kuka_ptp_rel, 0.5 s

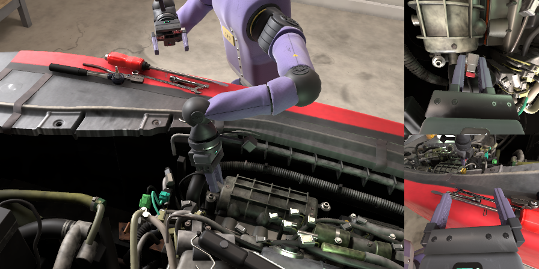R joints 34 28 -18 145 -109 60 -4, 323 21 126, 30 95 -13, 95 -31 -6, 68. L joints 129 68 -124 95 -103 93 156, 386 391 10, -7 43 -90, 77 60 23, 20. Torso joints 148. Camera 690 858 744, -34 -60 -72, -89 46 3

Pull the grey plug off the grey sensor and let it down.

R: PTP_REL {A1 -0.11, A2 0.09, A3 0.12, A4 0.09, A5 0.10, A6 -0.05, A7 -0.04}
L: PTP_REL {A1 1.29, A2 -0.46, A3 0.89, A4 0.72, A5 0.83, A6 2.14, A7 0.38}
L: GRIP(25.1)
